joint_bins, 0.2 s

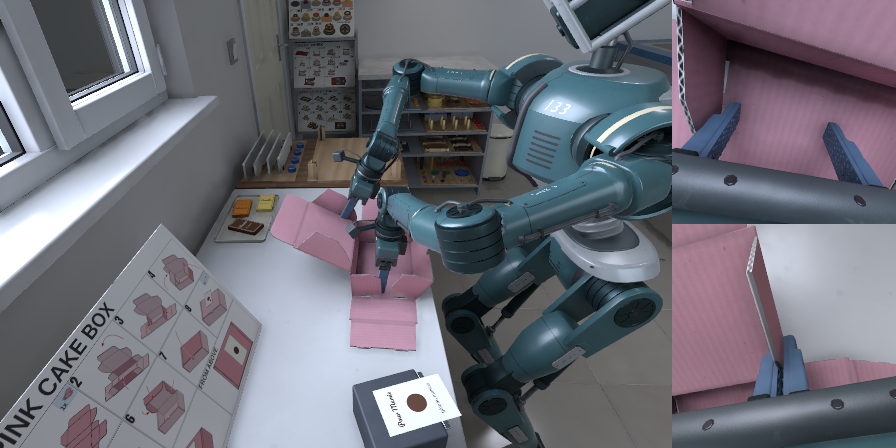R joints 94 30 -110 105 -119 70 -91, 512 -109 100, 44 -5 -90, -10 -99 0, 2. L joints 81 22 -106 99 -109 71 -102, 433 46 16, 13 -1 -99, -7 -100 0, 86. Torso joints 341. Base. Camera 512 782 641, 3 -84 -54, -100 0 -4

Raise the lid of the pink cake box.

127 129 127 132 126 129 132 0 128 128 128 128 128 128 128 198 128 128 128 128
